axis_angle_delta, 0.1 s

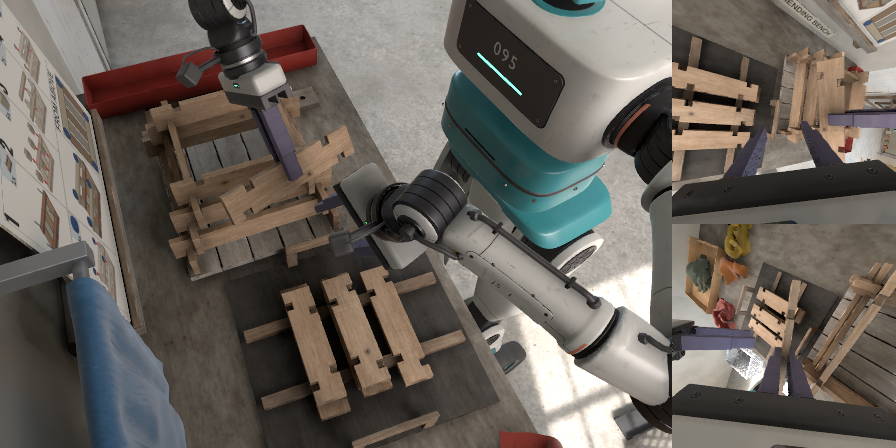R 456 -82 1048, -8 53 -84, 14 -83 -54, 11. L 437 36 1029, 11 -55 -83, 16 -81 56, 64. Base. Camera 658 411 1709, -27 -47 -84, -87 49 1

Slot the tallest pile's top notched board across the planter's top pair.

right position: 1.7 -3.1 0.3; rotation: -0.52 -0.15 0.84 14.1; gripper: 0.0
left position: 1.9 1.4 -2.5; rotation: 0.44 0.14 0.89 14.1
base: 0.0 0.0 0.0
